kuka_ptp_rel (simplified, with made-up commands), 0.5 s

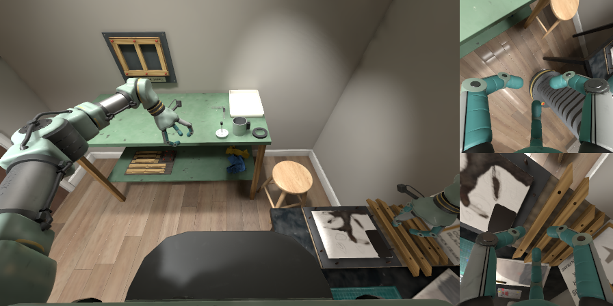R joints 69 90 -99 85 -106 70 -116, 308 -634 847, 0 1 -100, 1 -100 -1, 42, tips 0 -29 146, 25 14 147, -25 15 147. L joints 83 32 -84 57 -101 94 -96, 630 195 975, 0 -42 -91, -1 -91 42, 46, tips 0 31 133, 27 -16 133, -27 -15 133. Torso joints 416. Base. Head 0 47. Camera 104 -3 1450, 68 0 -74, -1 -100 0

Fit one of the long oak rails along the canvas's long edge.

R: PTP_REL {A1 -2.49, A2 -1.67, A3 -1.13, A4 -2.21, A5 2.51, A6 -4.28, A7 0.41}
R: GRIP(42.2)
L: PTP_REL {A1 0.01, A2 0.15, A3 0.03, A4 0.34, A5 -0.03, A6 -0.06, A7 0.21}
L: GRIP(46.3)
